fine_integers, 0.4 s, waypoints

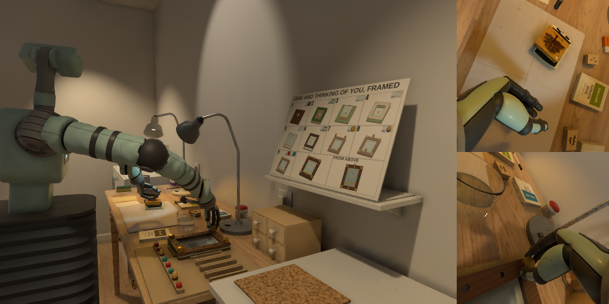R 593 -138 49, 0 -1 -100, 80 61 -1, 15, tips 12 24 104, 18 51 105, 3 52 106. L 447 242 112, 90 -15 -42, 33 -41 85, 13, tips 10 -16 105, 17 -43 105, 3 -42 105. Base. Camera 198 -1168 445, 41 91 -9, 91 -41 -1
59284,-13768,4882,-13941,-28139,127,1487,1180,2410,10436,1792,5136,10533,319,5179,10559,44680,24168,11217,18934,10941,10810,1346,999,-1631,10503,1725,-4311,10547,272,-4162,10481,0,0,0

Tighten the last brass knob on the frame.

59333,-13833,4955,-21672,-22755,106,100,1445,4035,9958,1714,4161,10154,364,4520,10295,44691,24133,11191,18935,10918,10841,1315,1004,-1609,10504,1722,-4240,10516,312,-4102,10460,-15,-32,-11
